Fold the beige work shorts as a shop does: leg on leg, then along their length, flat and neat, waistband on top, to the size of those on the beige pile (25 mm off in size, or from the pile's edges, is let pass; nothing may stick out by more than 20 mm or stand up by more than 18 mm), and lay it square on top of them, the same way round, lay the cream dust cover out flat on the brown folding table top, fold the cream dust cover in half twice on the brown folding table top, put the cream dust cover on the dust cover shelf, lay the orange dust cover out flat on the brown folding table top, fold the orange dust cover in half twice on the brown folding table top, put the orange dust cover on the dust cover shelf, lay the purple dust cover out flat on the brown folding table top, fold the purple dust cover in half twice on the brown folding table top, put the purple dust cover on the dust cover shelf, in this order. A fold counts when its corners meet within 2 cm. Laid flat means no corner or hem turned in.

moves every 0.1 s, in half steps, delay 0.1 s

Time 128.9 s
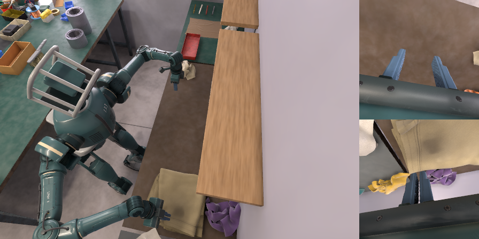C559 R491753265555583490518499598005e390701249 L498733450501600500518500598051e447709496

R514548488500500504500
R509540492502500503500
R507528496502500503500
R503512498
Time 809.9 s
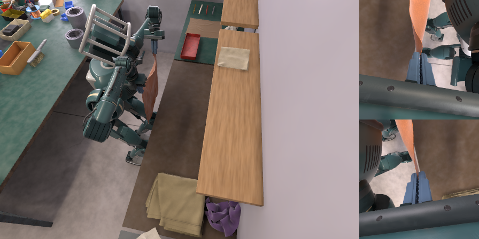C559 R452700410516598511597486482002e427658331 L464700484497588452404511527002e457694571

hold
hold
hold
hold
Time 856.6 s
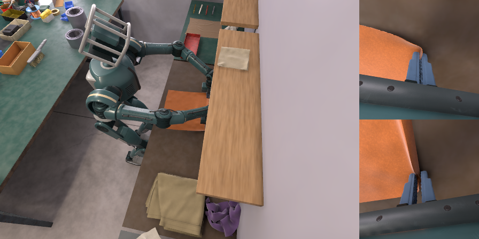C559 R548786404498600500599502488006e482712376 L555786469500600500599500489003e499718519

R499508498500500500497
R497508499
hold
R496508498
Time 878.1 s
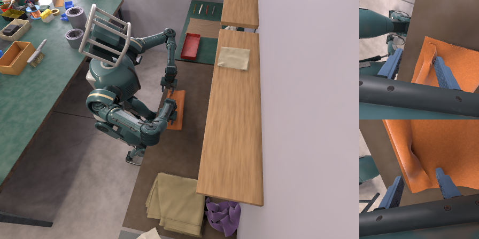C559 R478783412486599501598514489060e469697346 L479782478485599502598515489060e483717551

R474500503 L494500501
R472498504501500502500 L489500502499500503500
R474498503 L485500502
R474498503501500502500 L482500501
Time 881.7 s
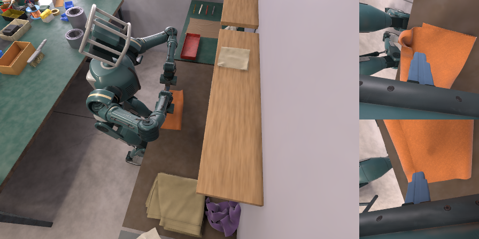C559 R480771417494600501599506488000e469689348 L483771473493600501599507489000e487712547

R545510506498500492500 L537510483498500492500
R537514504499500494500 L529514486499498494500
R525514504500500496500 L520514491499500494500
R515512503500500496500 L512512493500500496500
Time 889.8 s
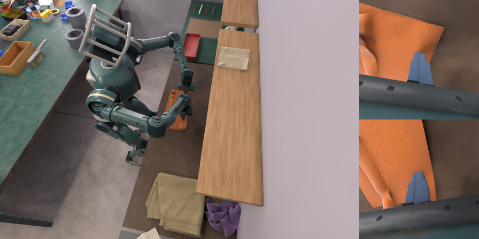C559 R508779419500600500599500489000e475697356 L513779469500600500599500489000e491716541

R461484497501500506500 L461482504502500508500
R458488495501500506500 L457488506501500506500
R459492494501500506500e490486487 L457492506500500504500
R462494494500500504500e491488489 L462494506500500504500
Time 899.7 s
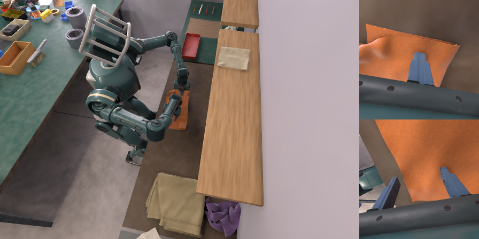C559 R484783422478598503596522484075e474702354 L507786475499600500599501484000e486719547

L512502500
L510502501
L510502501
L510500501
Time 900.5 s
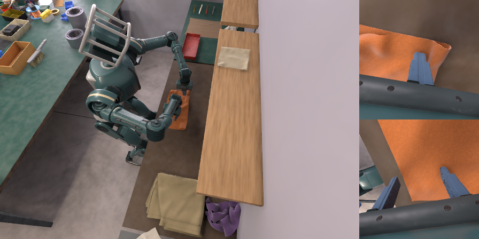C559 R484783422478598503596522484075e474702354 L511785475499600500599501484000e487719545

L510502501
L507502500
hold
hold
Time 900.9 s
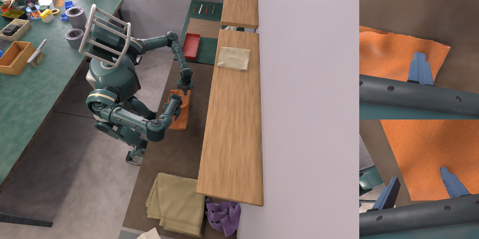C559 R484783422478598503596522484075e474702354 L513785475499600500599501485000e487719545

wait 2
L500488500
L498476501
L488464503
L476460507
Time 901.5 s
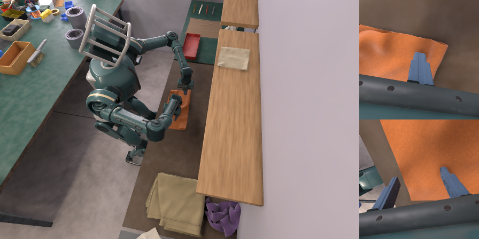C559 R484783422478598503596522484075e474702354 L512782475499600500599501484000e487718546

L460468511501498502500
L450480513500498504500
L446490515500500504500
L445496513
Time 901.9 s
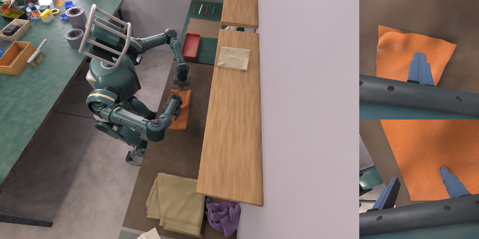C559 R484783422478598503596522484075e474702354 L503776478498600500599502485000e484716551

L444502511502500503500
L446510510
L457520509500500504500
L471526510
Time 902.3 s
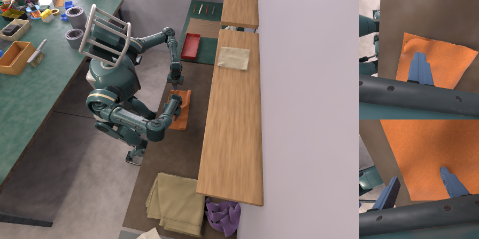C559 R484783422478598503596522484075e474702354 L491777480496600501599504485000e481717554

L486524508
L495520503
L500512500
hold
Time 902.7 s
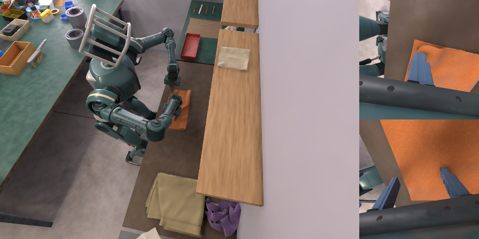C559 R484783422478598503596522484075e474702354 L488782481495600501599505485000e480719555

hold
hold
L502502503
L502506508
L503508510
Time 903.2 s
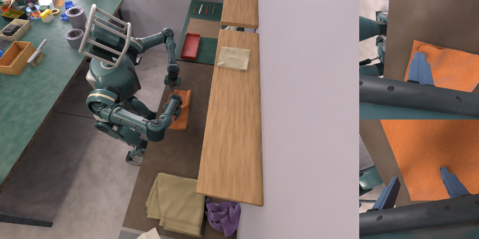C559 R484783422478598503596522484075e474702354 L489782482495600501599505485000e479719555

L502506508
L501506509500502500500
L501506509
L501506509
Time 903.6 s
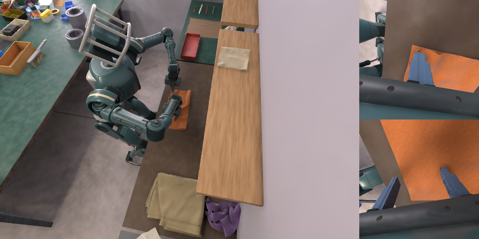C559 R484783422478598503596522484075e474702354 L489784484495600501599505484000e478719557

L503506510
hold
hold
hold
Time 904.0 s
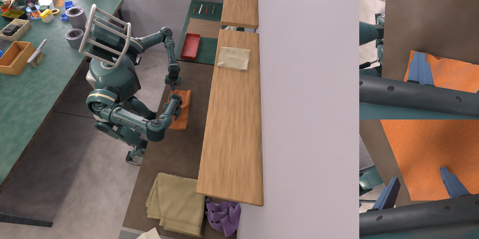C559 R484783422478598503596522484075e474702354 L489785485495600501599505484000e477719558

R498492501501500502465 L500490500501500502540e504486500
R498480501 L500480500e504484500
R502468499499500498500 L500468500500500500500
R503464498499500494500 L502462499499500498500
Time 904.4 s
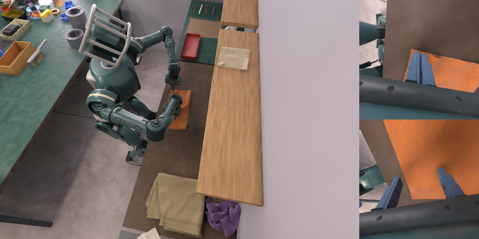C559 R484779422478598503596522484053e474700353 L489781485494600501599506484016e477717558

R508466498497500488500 L513462495498500497500
R510470494497500483500 L524466493500500496500
R514474492496500481500 L533470493
R514478492497500483500 L534472492501498497500
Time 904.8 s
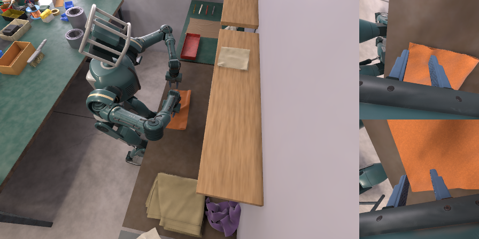C559 R486773421488599501598512484040e472694351 L493774484497600501599503484040e478714557

R514482492499500487500 L531476494
R511486491498500489500 L527480494499500498500
R508488493498500492500 L523486496
R505492497500500496500 L517490497499500498500
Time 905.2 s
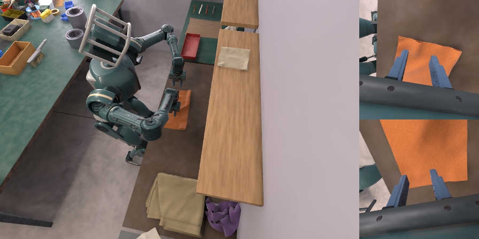C559 R488769420498600500599502484040e471691350 L499769483498600500599502485040e480712555

hold
hold
hold
hold
hold
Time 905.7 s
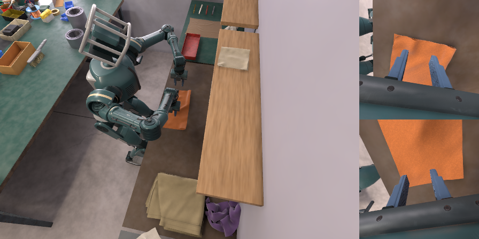C559 R489768419499600500599501484040e471691350 L501768483499600500599501485040e481712555

B499505500
B499513499
B498520499
B498521499
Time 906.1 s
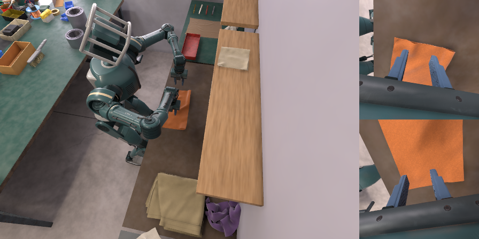C559 R489768424499600500599501484040e471691354 L501768487499600500599501485040e481712560

B498515500
B499506500
hold
hold
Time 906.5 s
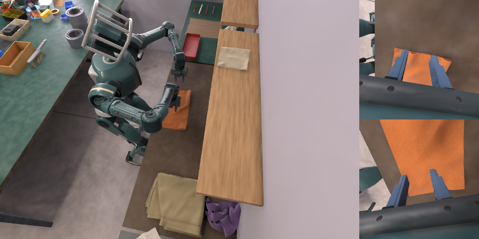C559 R489768428499600500599501484040e471691358 L502768491499600500599501485040e481712564

hold
hold
hold
R500498500 L500498500
R500488500e500488500 L500488500e500488500
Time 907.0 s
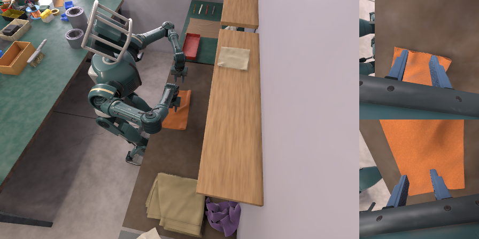C559 R489768428499600500599501484040e471691358 L501768491499600500599501485040e481712563

R500472500e500470500 L500472500e500470500
R500458500e500458500 L500458500e500458500
R500456500e500456500 L500456500e500458500
R500462500e500460500 L500462500e500460500
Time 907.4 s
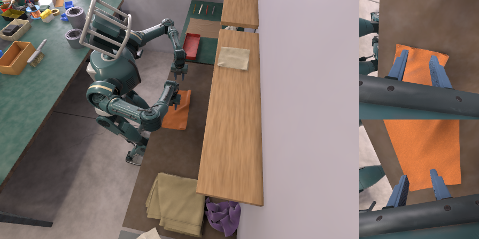C559 R489760428499600500599501484040e471683358 L502760491499600500599501485040e481704564

R500476500e500474500 L500476500e500472500
hold
hold
hold
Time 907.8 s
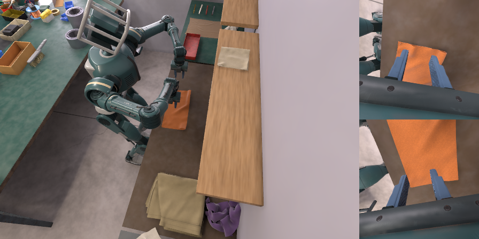C559 R489757428499600500599501484040e471680358 L502757491499600500599501485040e481701563

hold
hold
R498500508500506500500 L506502499500508500500
R496500516502514499500 L513502499500516500500
R493500527503524498500 L522504499500524500500
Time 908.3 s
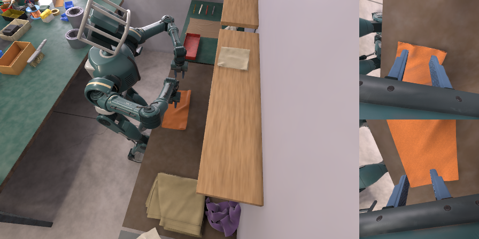C559 R489757429499600500598501480040e471680359 L502757491499600500598501481040e482701563

R491502533503530498500 L527506498500530500500
R491504536503532498500 L529506497500534500500
R492504537503532498500 L527506498500534500500
R493504539502532496500 L527508498499534498500
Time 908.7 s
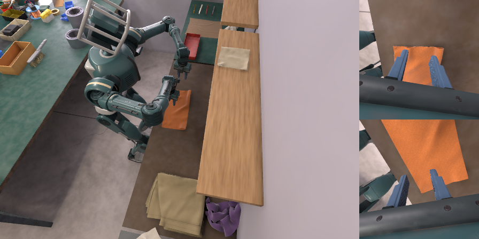C559 R487758436501600503591500459040e474680364 L508758491499600500591501459040e483701561

R495506540502532496500 L524508498499534498500
R495508540505532497500 L522508499500534500500
R498508540505532497500e514498531 L520508498500534500500
R498506540503530498500 L518510499499534498500
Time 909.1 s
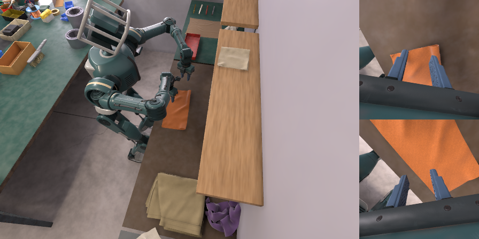C559 R486759445505600505579499438040e477680372 L513760490499600500577501437040e485702560

R499506542503532498500 L515510498499534498500
R503508542502532496500 L511510498500534500500
R506508543502532496500 L508510498500534500500
R506508547501532495500 L506512494499532498500
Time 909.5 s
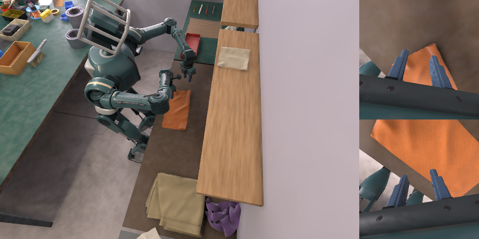C559 R486761454508600505562499421040e480681381 L516762490499600500558500419040e485703558

R508510551500534493500 L506512490497532499500
R509512552499534494500 L505512485497532499500
R509514555500534496500e508506565 L505512481497532499500
R508516558501534495500 L504512479497532499500
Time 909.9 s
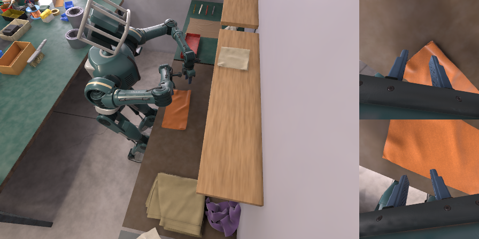C559 R488763465513599502539497408040e482683395 L517765488500600499536499407040e487704556

R507518556499534494500 L502514480497530499500
R508518553499532494500 L501514478497530499500e510500485
R507516549499532494500 L501514478497532499500
R508516542500534493500 L502512480497532499500
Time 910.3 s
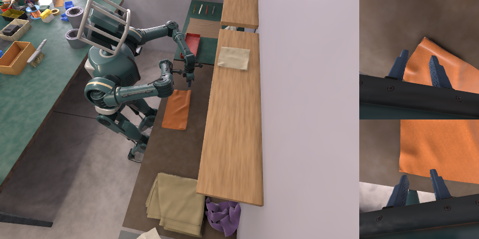C559 R489767477517598497515495401040e482686410 L518768483500600497513497401040e489705553

R506516534500534493500e495526542 L500514484497532499500
R505516525500532496500e496538530 L500514488499532498500
R505516516500530496500e498542520 L499518491499528498500
R501530506500518496500e498548508 L500530496497518499500e501504497
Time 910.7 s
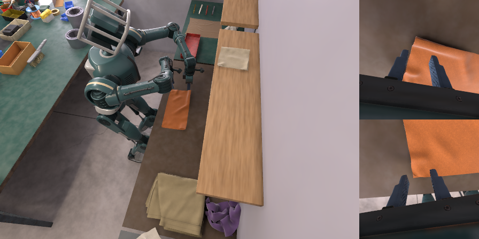C559 R490770484520598492489494401040e481694417 L518771480499600496489496401040e490707551

R500546500e498556501 L500544500e500516493
R502542499e498548497 L502542499500500500500
R502530499500500500500e497534499 L500532500
R500514500e498518501 L500514500
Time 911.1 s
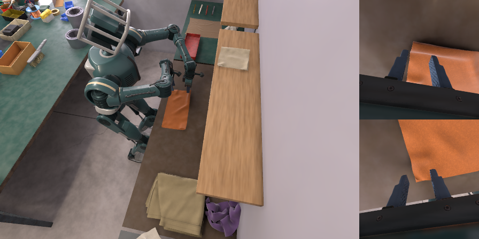C559 R491779484521597491484494402040e480704417 L518779479499600495484495401040e490710550

hold
R500500500 L500500500
hold
hold
R500504500 L501504502
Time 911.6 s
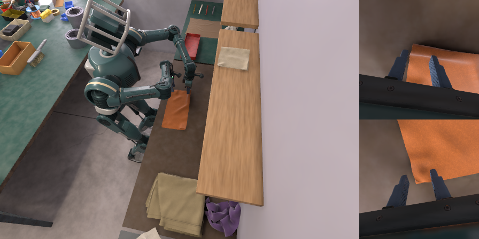C559 R490780484521597491484494402040e480704417 L518780479499600495484495401040e490710550

R500508500 L499506503
R500512500 L499510503
R500514500e497520499 L499514503
R501514502e496530493 L499514503
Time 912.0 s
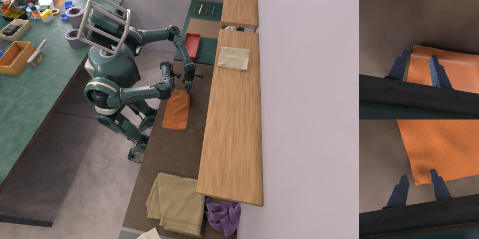C559 R490782484521597491484494402040e480707417 L518782480499600495484495401040e490711550

R503514501502502499500 L499512503
R502510499 L502508503
R500506500 L501506502
R500504500
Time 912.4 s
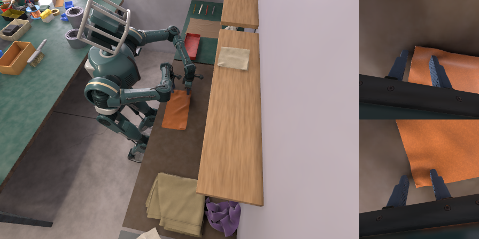C559 R491784484521597491483495402040e479710417 L518784481499600495484495401040e489712550

hold
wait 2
L500502500
R500502500 L500504500
R502504499 L500506500
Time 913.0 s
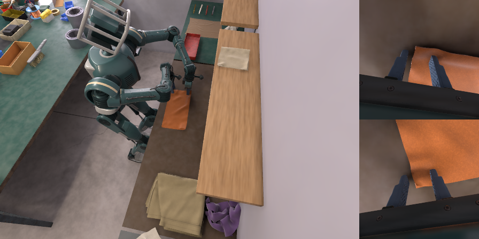C559 R491785484521597491483495402040e479710417 L518785481499600495484495401040e489712550

R502506499 L500506500
R502506499 L500504500
L500506500
hold
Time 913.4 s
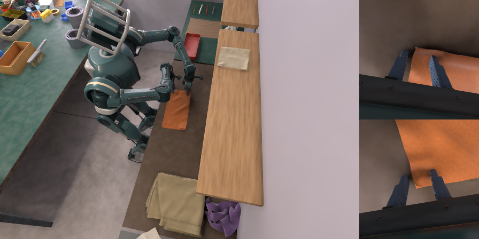C559 R491785484521597492483495402040e479710417 L518786481499600495484495401040e489712550

hold
R502506499498500501495 L500506500498500501495
R501506497 L499506498
R500506496498500501495 L501506497
R500504493500500500495 L500504496
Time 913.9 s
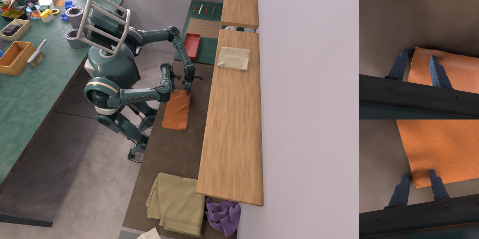C559 R491785484521597492483495402034e479710417 L518786481499600495484495401041e490712550

R500504493500500500495
R500504496498500501495 L499504494
R500506496498500501495 L498504492498500501495
R501504497500500500495
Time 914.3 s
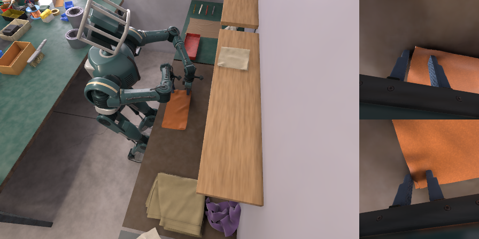C559 R491785483521597491483495402025e479710416 L518786480499600496484496401032e490712549

R501504497 L498504492498500501495
R501506497500500500495
R500504496 L499504494497500499495
R500506493500500500495 L498504492
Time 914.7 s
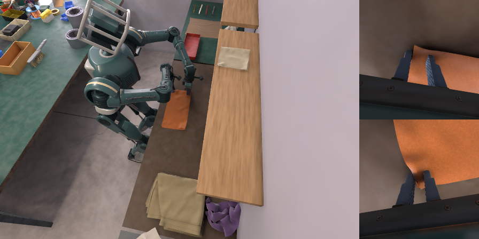C559 R491785483521597491483495402018e480710415 L518786480500600496485496401025e490713549

L498504492498502501495
R500504493500500500495
L500504496498500501495
R501506495498500501496 L500506496
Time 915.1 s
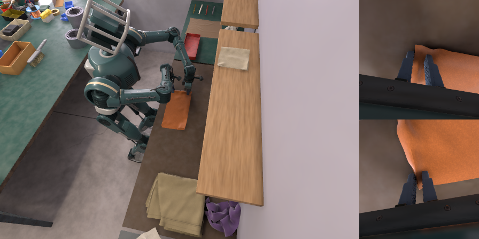C559 R491785482521597492483496402013e480710415 L518786479499600495484495401018e490713549

R501506495 L500506496500500500495
R500506493 L500504496
L500504496500500500495
R499506494500500500497 L500504496
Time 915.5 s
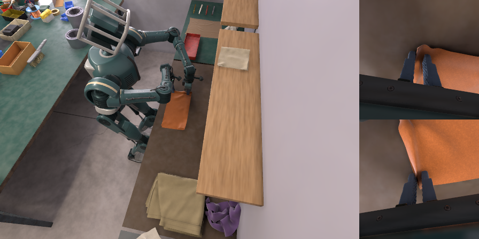C559 R491785482521597492483495402011e480710414 L518786478499600495484495401013e490713548

R499506494 L500506496500500500496
R499506494498500501497 L500504496
R499506494 L500504496500500500497
R499506494498500501497 L500504496
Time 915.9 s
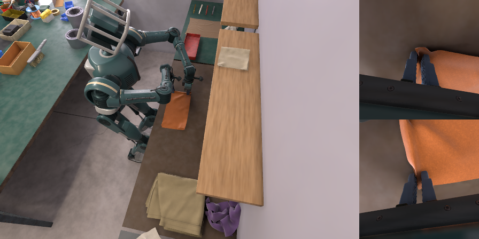C559 R491785481521597492483495402011e480710414 L518786477499600495484495401008e491713548

R499506494 L500506496500500500497
R499506494 L500504496
R499506494 L498504497500500500497
R499506494 L498506497
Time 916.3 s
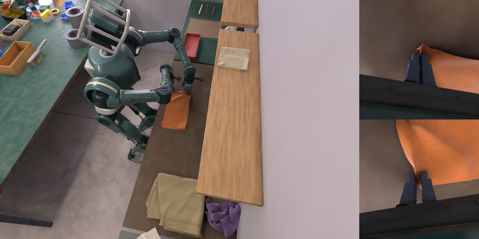C559 R490785481521597492483495401010e480710413 L518785477500600495484495401002e491713547

R499506494 L498506497
R499506494
R499506494 L498504497
L498504497498500501505
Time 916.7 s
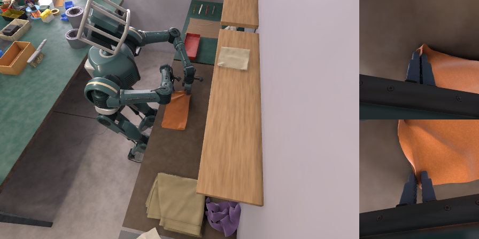C559 R490785480521597492483495401010e480710413 L518785477500600495484495401002e491713547

hold
hold
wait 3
R500506496500502500495
hold
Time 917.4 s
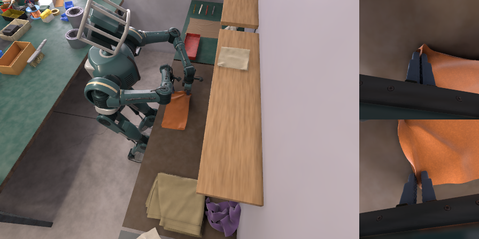C559 R490785480521597492483495402010e480710412 L518785476500600495484495401002e491713547

hold
hold
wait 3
R499498498497500502500
R500496496493500504500
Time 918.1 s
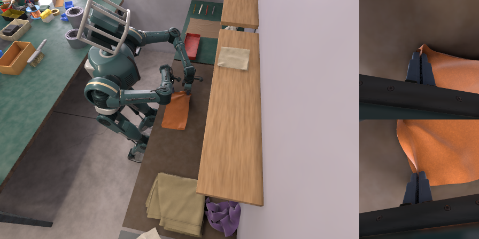C559 R490785480521597491483494402002e480710413 L518786476499600495484495401002e491713547

R500498496490500503500
R498498497488500503500
R499500494488500503500
R499502494489500502500
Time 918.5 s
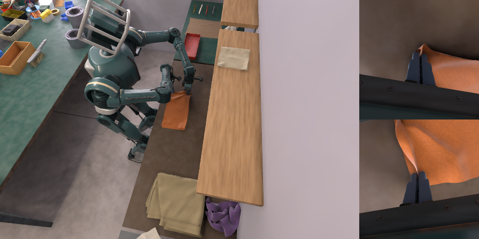C559 R490784479519597484483487402002e480709416 L518785476499600495484495401002e491713547

R498504497492500502500
R499504498e497514502
R501504497
hold
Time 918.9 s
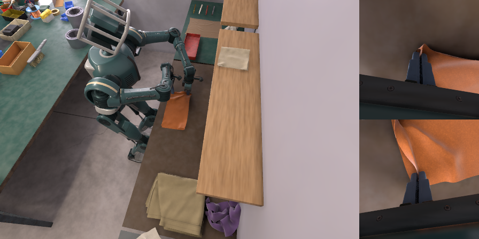C559 R490785478518596479483482403002e479711417 L518785476499600495484495401002e491713547

hold
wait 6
R500502500498500501532
R501502502
R502502503
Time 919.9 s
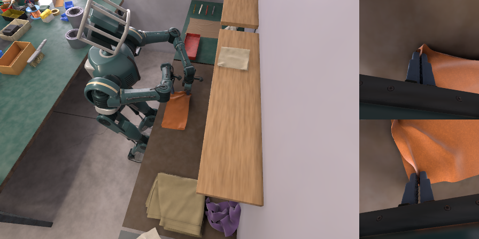C559 R490784478518596479483482403014e479711417 L518785476500600495484495401002e491713547

R503502505
R501502506
R501502506
hold
